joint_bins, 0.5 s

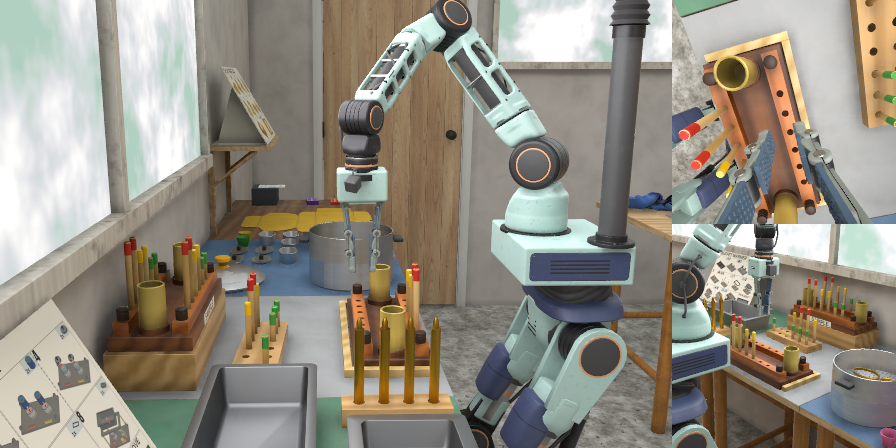R joints 31 34 65 117 -38 54 -37, 416 146 186, -1 0 -100, 100 1 -1, 26. Torso joints 386. Base. Camera 490 1442 541, -2 -98 -21, -100 2 0

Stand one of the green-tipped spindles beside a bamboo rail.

63 177 97 41 113 162 129 53 128 128 128 128
